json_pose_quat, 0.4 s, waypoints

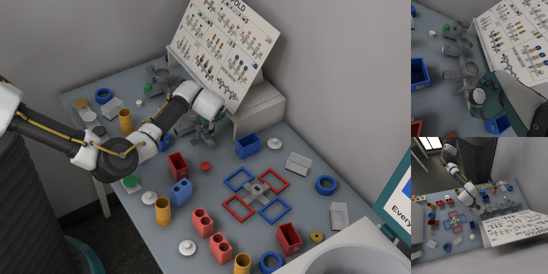R 456 -547 93, -1 0 -100, 97 23 -1, 49, tips 15 15 124, 24 78 126, 6 79 126, -10 40 66, -21 39 60. Base. Camera -514 -887 1186, 63 23 -74, 34 -94 0
{"arm": {"position": [0.456, -0.547, 0.093], "rotation": [0.005, -0.619, -0.785, 0.005], "gripper": 0.049, "thumb": [0.015, 0.015, 0.124], "index": [0.024, 0.078, 0.126], "middle": [0.006, 0.079, 0.126], "ring": [-0.010, 0.040, 0.066], "little": [-0.021, 0.039, 0.060]}, "base": [0.000, 0.000, 0.000]}

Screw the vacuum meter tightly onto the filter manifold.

{"arm": {"position": [0.458, -0.546, 0.093], "rotation": [0.002, -0.451, -0.893, 0.001], "thumb": [0.014, 0.014, 0.125], "middle": [0.006, 0.078, 0.126], "little": [-0.022, 0.039, 0.059]}}
